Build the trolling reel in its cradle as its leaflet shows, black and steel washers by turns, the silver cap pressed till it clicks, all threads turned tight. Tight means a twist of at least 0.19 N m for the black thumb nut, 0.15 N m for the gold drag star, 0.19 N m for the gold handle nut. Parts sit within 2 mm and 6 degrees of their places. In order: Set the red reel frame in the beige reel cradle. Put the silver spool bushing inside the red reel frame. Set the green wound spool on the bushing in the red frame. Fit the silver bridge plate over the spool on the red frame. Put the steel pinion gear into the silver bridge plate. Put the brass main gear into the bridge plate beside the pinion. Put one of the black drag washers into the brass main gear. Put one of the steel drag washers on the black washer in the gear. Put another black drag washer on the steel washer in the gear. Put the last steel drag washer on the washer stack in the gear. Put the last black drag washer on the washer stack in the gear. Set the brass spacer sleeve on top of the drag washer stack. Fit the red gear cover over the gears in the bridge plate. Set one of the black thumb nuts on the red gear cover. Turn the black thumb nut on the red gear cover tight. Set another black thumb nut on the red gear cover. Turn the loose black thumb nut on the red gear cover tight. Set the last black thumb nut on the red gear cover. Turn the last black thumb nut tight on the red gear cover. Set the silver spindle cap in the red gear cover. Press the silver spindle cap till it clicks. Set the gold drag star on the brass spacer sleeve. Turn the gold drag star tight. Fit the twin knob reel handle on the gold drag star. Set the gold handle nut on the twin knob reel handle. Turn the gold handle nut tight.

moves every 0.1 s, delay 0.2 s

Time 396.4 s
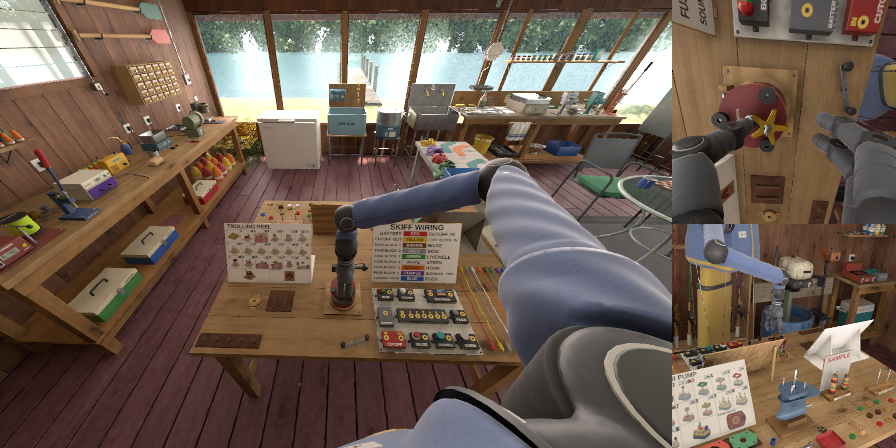C539 R510698386500600500499500400080t500448677i515550678m485550678e609571382

R516499480500498500500
R508499474500497500500e508498496
R497499473500497499500t500502499e498499502
R487498476500497499500
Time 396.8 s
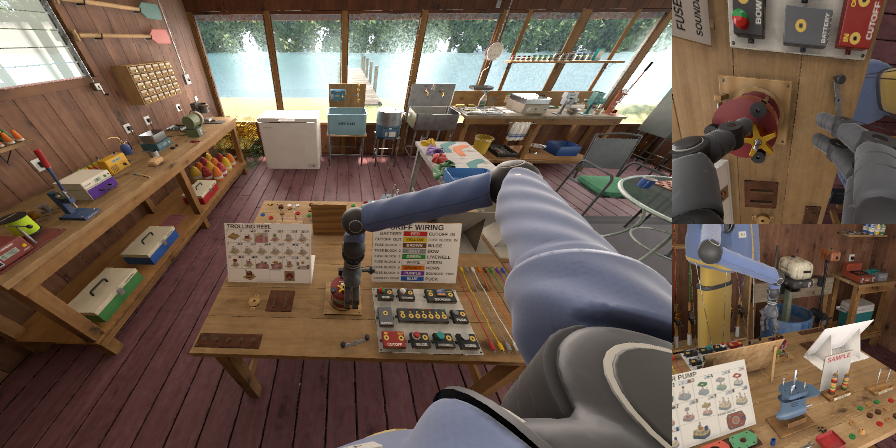C539 R516698381499600500502500400081t500447677i515550678m485550678e615571379

R479499482500497499500
R475499491499497500500t500502500
R473499501499497500500
R477499511500496500500t500501501
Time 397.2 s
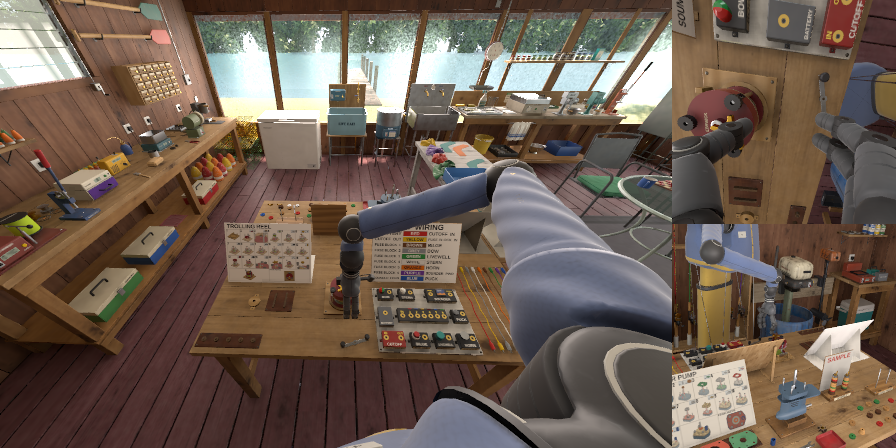C539 R512698372500600501506501400080t500448676i515550678m485550678e610572382

R484499520500496500500
R493499525500497500500
R504499526500497500500t500497500
R514499523500497500500t500496500
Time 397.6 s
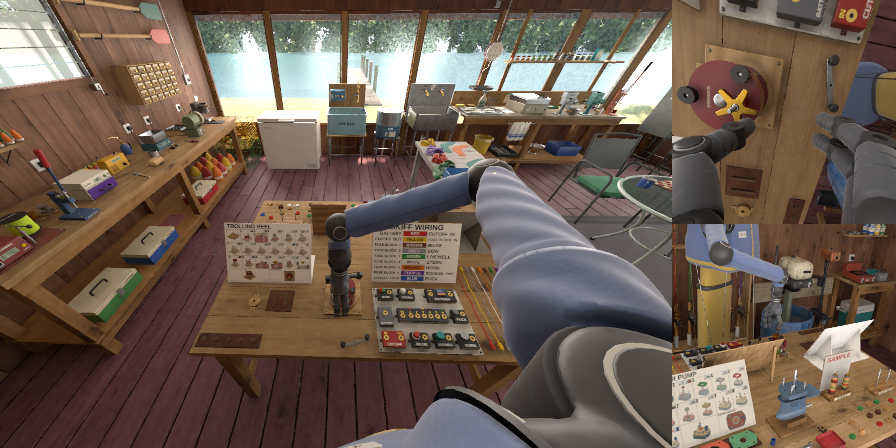C539 R504698376500600500511500401077t500451676i515550678m485550678e602572385

R523499516501497501500t500496500e523493491
R527499507501497501500
R528499496t500498500
R524499486500498500500
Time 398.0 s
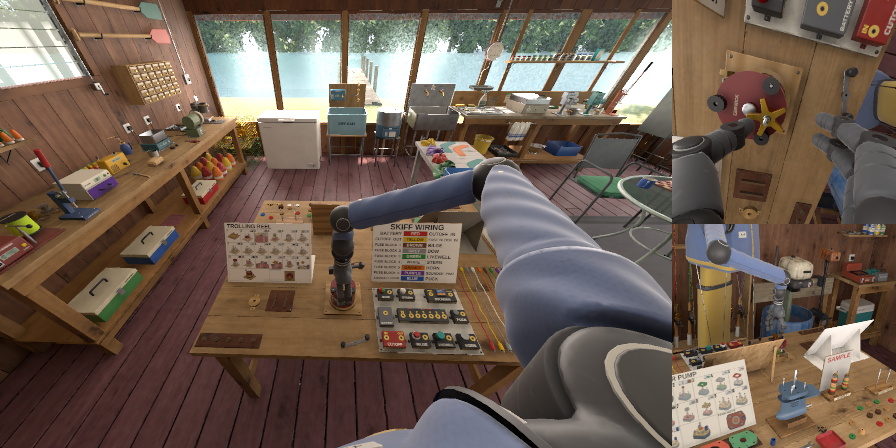C539 R508698386500600500515500401079t500449677i515550678m485550678e607571383

R517499478500497499500
R509499473500497499500
R498499472500497500500t500502500
R489499475499497500500t500503500
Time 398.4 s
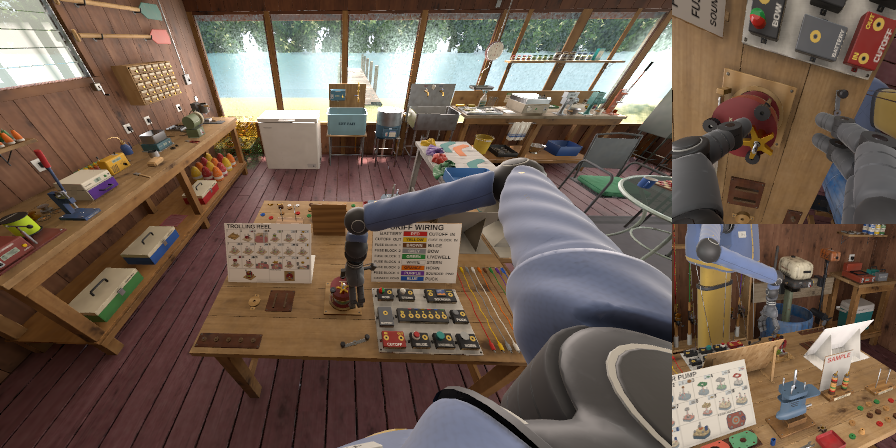C539 R518698382500600500519500402083t500445677i515550678m485550678e616570379

R480499481499497500500
R475499490500497499500t500504500e476501512
R473499500500497499500
R475499511500496500500
